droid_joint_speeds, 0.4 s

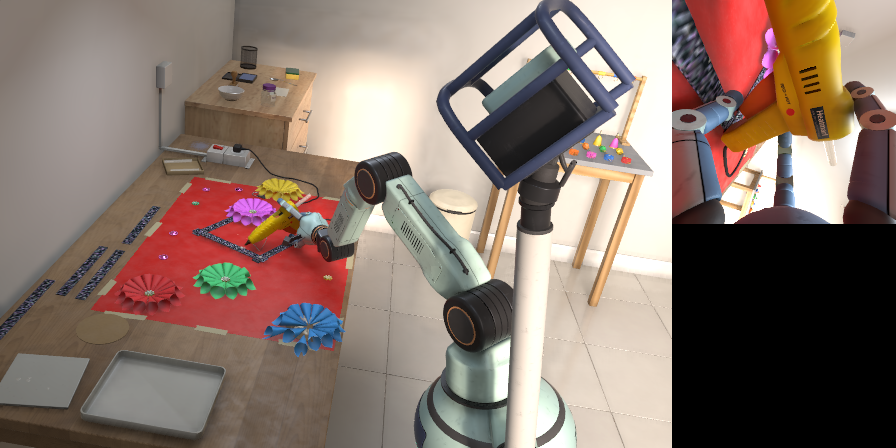R joints 51 53 93 6 -53 22, 423 -631 828, 54 -82 -16, -14 -28 95, 86, tips 0 -59 147, 67 39 147, -13 9 146. Torso joints 158. Base. Camera 222 1124 1722, 4 -89 -45, -99 -11 13

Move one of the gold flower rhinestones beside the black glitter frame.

[0.00, 0.00, 0.00, 0.00, 0.00, 0.00, 0.34, 0.000, 0.007, 0.001, 0.013, 0.007, -0.005, -0.011, 0.005, -0.001, 0.000, 0.000, 0.000, 0.000]
